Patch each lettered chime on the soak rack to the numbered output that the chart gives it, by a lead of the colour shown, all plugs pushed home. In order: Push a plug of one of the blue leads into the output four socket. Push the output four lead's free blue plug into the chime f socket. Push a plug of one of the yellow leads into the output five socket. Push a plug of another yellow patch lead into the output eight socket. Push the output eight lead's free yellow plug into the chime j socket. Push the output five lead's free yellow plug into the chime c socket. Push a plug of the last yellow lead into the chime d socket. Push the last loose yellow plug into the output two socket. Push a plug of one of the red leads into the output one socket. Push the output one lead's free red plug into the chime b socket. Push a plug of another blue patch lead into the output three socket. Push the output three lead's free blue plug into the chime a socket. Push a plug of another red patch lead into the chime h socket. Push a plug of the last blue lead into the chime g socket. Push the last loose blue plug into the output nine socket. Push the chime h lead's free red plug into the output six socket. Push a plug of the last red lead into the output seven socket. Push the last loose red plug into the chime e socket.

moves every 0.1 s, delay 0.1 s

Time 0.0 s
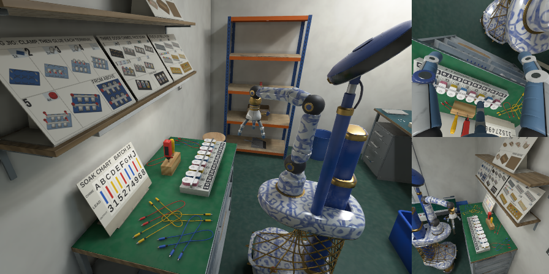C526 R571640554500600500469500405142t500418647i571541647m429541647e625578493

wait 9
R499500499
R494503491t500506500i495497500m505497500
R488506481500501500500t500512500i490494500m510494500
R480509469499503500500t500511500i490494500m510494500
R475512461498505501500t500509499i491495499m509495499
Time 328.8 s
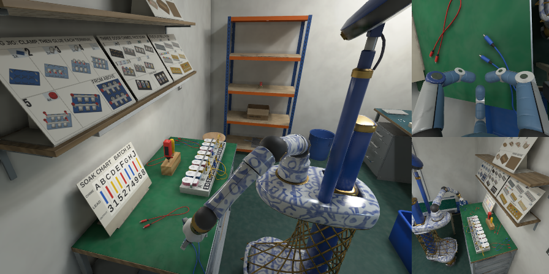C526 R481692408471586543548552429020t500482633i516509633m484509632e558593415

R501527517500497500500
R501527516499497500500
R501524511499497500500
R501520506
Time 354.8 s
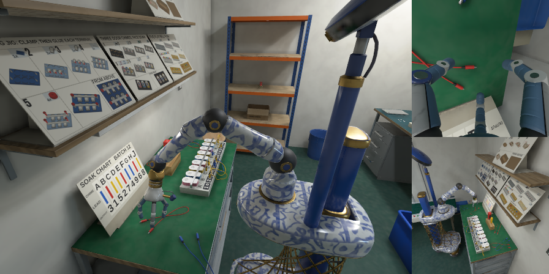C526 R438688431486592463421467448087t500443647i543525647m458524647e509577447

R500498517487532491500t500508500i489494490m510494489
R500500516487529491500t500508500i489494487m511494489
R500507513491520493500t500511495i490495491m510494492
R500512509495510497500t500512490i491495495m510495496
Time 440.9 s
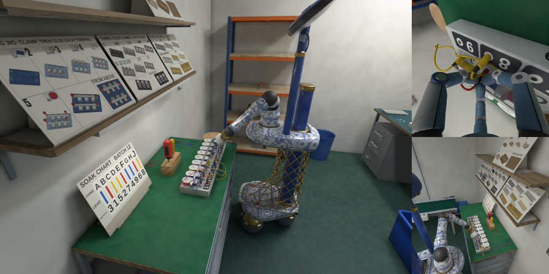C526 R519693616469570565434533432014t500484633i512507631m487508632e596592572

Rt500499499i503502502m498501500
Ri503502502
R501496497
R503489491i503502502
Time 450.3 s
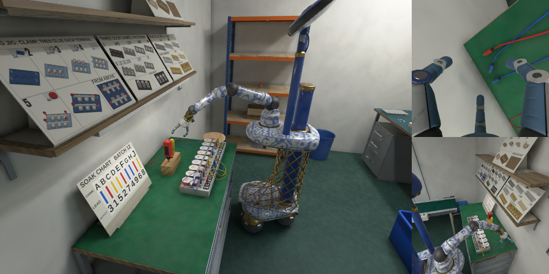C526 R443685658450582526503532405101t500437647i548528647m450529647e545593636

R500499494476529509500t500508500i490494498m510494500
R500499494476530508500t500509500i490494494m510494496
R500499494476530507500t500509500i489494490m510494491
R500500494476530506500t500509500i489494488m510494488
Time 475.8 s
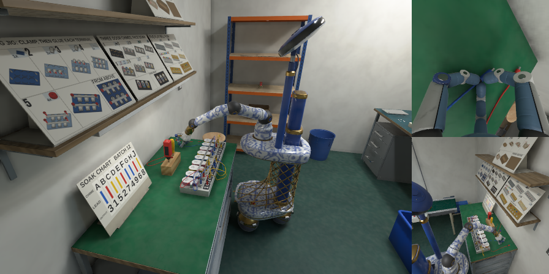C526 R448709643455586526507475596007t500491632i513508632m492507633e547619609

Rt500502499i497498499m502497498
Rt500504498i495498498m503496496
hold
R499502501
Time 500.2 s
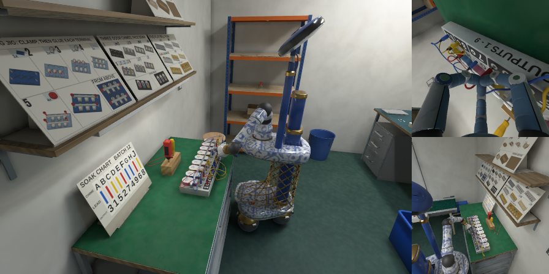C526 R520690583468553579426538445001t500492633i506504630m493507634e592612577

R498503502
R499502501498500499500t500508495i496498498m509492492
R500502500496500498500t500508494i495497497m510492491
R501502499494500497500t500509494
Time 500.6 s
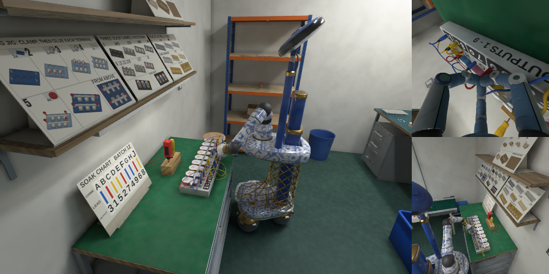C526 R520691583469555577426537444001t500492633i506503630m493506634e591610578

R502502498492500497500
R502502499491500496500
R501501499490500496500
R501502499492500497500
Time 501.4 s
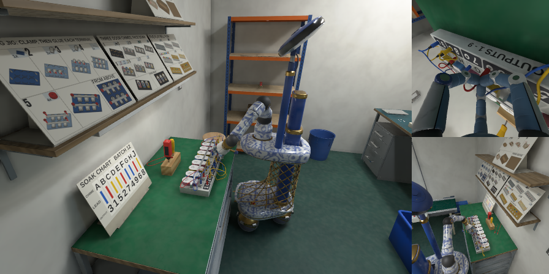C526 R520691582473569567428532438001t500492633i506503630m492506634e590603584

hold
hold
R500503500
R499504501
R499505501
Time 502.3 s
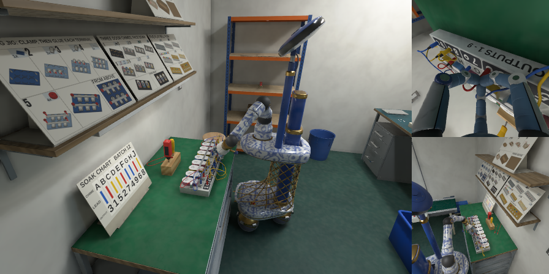C526 R520693583473569567428532438001t500492633i506503630m492506634e590603583

R500504500
R500502500
R500500499
hold
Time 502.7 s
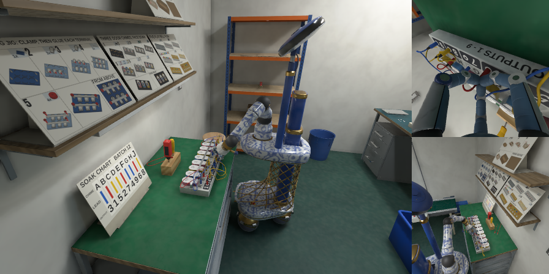C526 R520692583473569567429532438001t500492633i506503630m492506634e590603583

R500499499
hold
hold
Rt500507496i497498498m508493494
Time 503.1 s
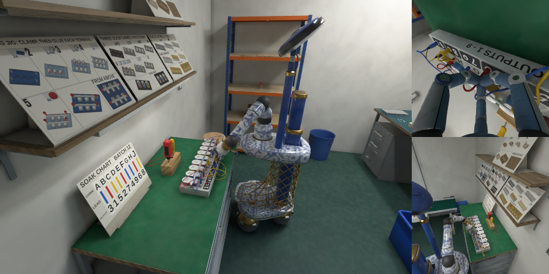C526 R520692582473569567429532438001t500492634i506504631m493507634e590603583

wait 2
Rt500505496i498499498m507494494
Rt500499497i503501500m501497496
Rt500492499i508504501m494501497
Rt500490500i509505502m492502498
Rt500491501m491503500
Rt500496500m495503501
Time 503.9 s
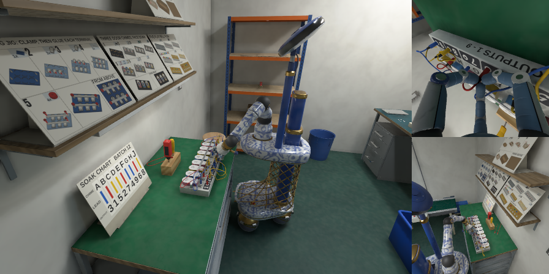C526 R520692582473569567429532438014t500484633i513507632m487507632e590603583

hold
hold
R501495497m501500500
R503486491
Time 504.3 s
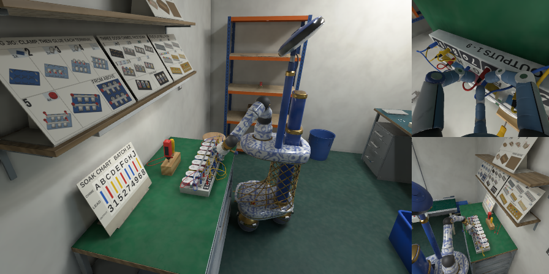C526 R520692582473569567428532438020t500481633i515509632m484509633e590603583

R499474489499501500500
R491462491496502502500
R481458499492504504500
R473463509487506507500
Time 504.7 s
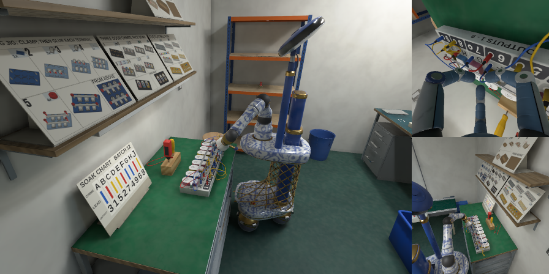C526 R517678578473573563426526438020t500481633i515509633m485509632e590598588

R466472516483509509500
R463478520480510510500
R461483520479511510500
R461488521479511509500e489487522
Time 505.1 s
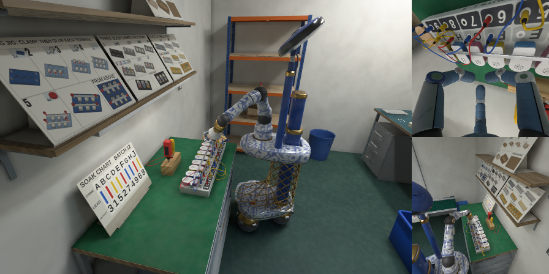C526 R502668585470583546416500446020t500481633i516509633m485509632e585589598

R460492521479511508500
R460494522479511507500
R459495522479512507500
R459498522478512506500
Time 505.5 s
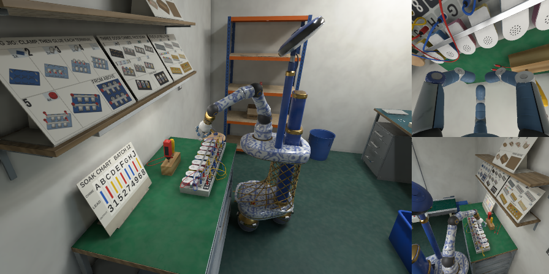C526 R485666594467591526409477464020t500481633i516509633m485509632e579587607

R459501522478512505500
R459503523478512504500
R460506522478512503500
R460508521478512502500
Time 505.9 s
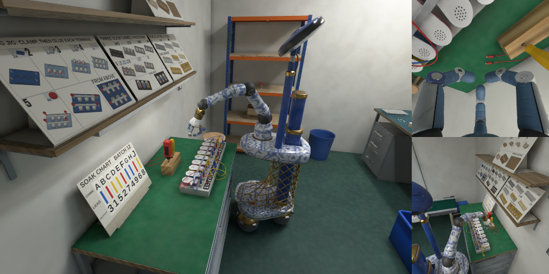C526 R468667602465594503407465490020t500481633i516509633m485509632e568588617

R460511521478512501500
R461515520477512501500
R463521520477512500500
R465526519478512499500
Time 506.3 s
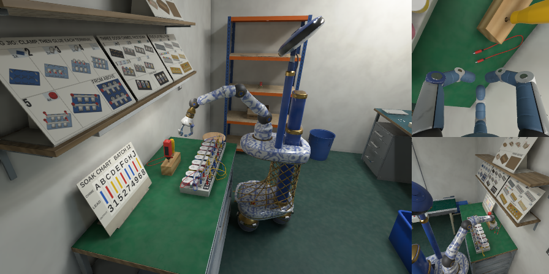C526 R452673610463591481408466518020t500481633i516509633m485509632e554595628

R469531517480510499500
R474535514485507499500
R481534510490504499500
R489529504495502500500
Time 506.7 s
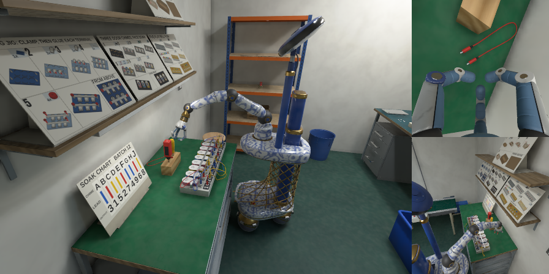C526 R441686616462587467410474535020t500481633i516509633m485509632e543607638

R495520501
R499510500
R500505500
R500502500
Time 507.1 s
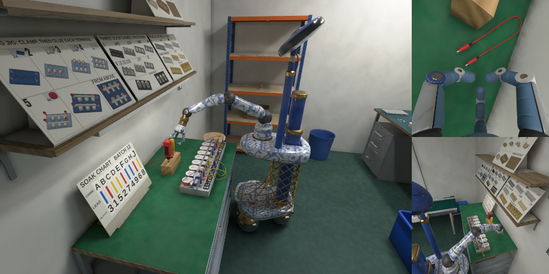C526 R440691616462586466410474536020t500481633i516509633m485509632e541610639

hold
hold
hold
R499510493500499500500t500498500i503502500m497501500
R497520486500498500500
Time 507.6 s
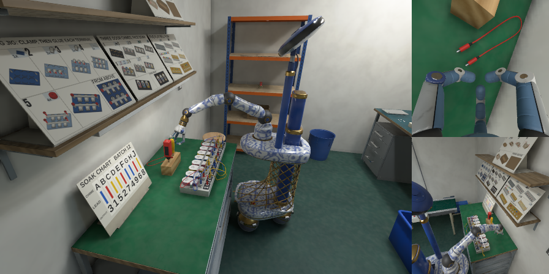C526 R440691616462586466410474536020t500481633i516509633m485509632e540611639

R495526482500497500500t500498500
R496526484500497500500
R497523489500497500500e493519494
R499519494e495514496
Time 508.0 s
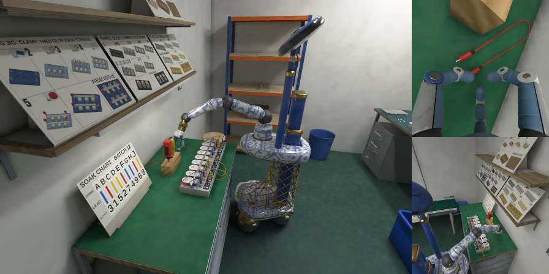C526 R438702610463586464409475532026t500479633i518510633m482510632e537620636

R500515498e498508498
R500511500
R500510500
R500510500
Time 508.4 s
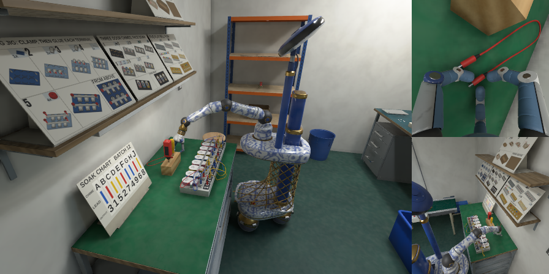C526 R438708609464586464408474531025t500479633i518511633m482510632e536623636

hold
hold
Rt500498501m499499501
hold
Rt500497502m498499502
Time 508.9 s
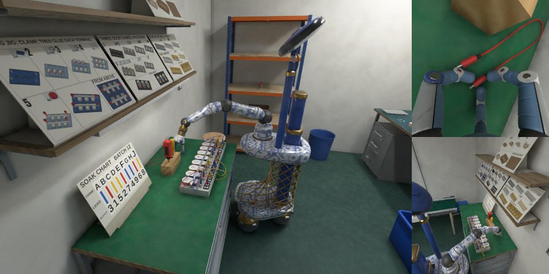C526 R438708609464586464408475531025t500480631i518511633m483511632e536623635

hold
Rt500501502i498499500m500498502
R498506500t500504501i496498500m503497501
R497504499
R497505499t500504500i496498500m503497500
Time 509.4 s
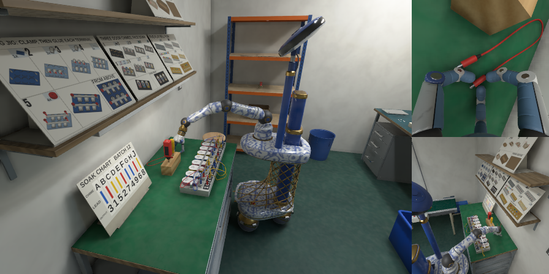C526 R438708609464586464408475531019t500483632i516509633m485509632e535624635

R498506499t500504500i496497500m504497500
Ri496497500
Rt500504500i496497500m504497500
R498503499t500504500i500501500m504497500
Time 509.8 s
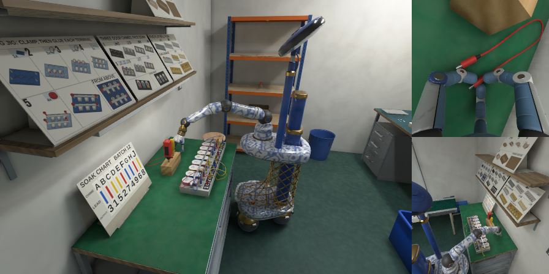C526 R438708608464586464408475531012t500486632i513507632m488507632e535624635

R499499499t500499500i499500500m500499500
R499494499t500501498i496498497m503498497
R500488500t500502498i495497497m504497496
R500484501t500504498i494497497m505497496
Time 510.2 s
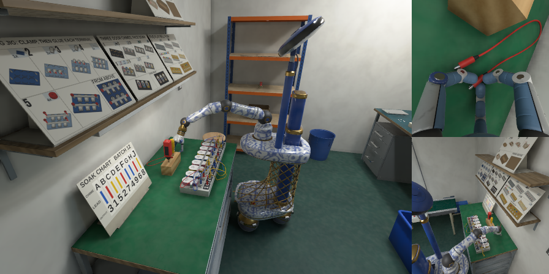C526 R437705608464586464409474531008t500486632i509505630m490507632e536622635

R500484500t500503499i498499500m503497498
R500488500m504496497
R500492500t500504498i499499500
Rm505495496
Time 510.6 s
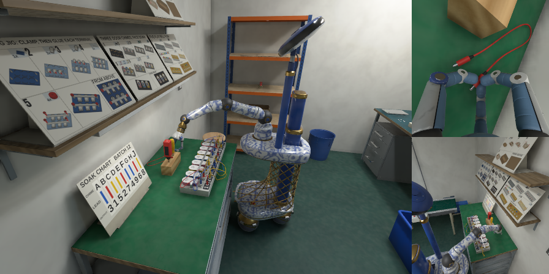C526 R437701608464586464409474531007t500487632i508504630m490507632e537620635

R500499500
Rt500504497m505494496
hold
R501500501
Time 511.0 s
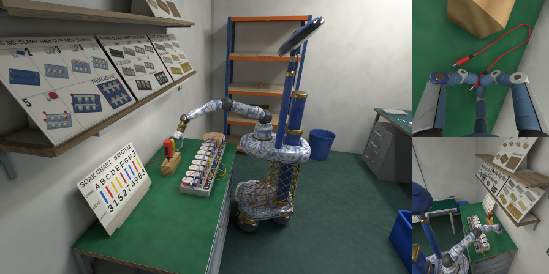C526 R437701608464586464408474531007t500487632i508504630m490507632e537620635

R506500507500497500500
R512500515501493500500
R516500521502487499500
R518500524503481498500t500505497m504493495
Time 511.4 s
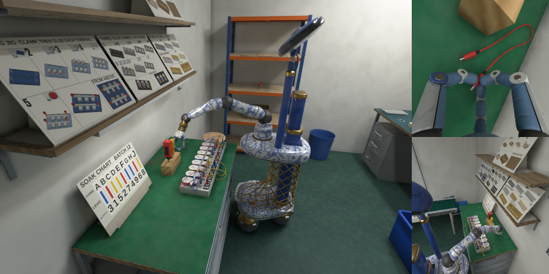C526 R442701615469587461405474518006t500486632i508504630m491507632e538617640

R519501526503477498500t500506496i498499498m505492494
R520500527502475498500i497499498
R520500527501474498500t500507496m506491493
R520501527500474498500
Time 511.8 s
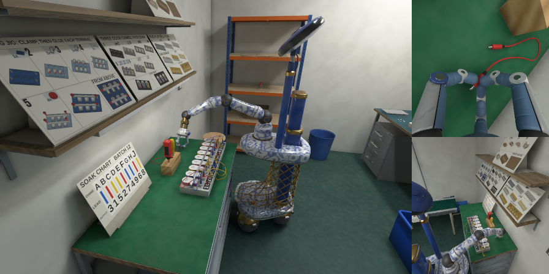C526 R450701624483588456404476488006t500487632i506504629m490507632e537617649

R520502527499474499500i499499500
R520502527498474499500t500507495
R519501526497476499500
R518502524496479499500
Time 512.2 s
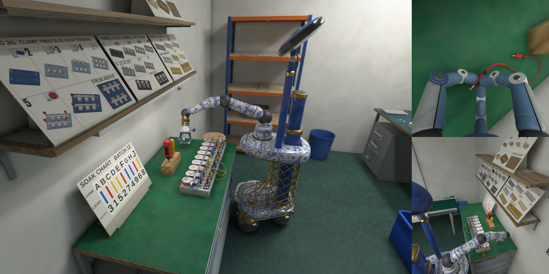C526 R459702635500588452414476456005t500487632i506503629m491507632e535622657

R516503520497484500500i500500501m506490492
R514506517498490500500
R510508511499495500500t500506495i502501502m505490493
R505509507t500505496i503502503m504492494
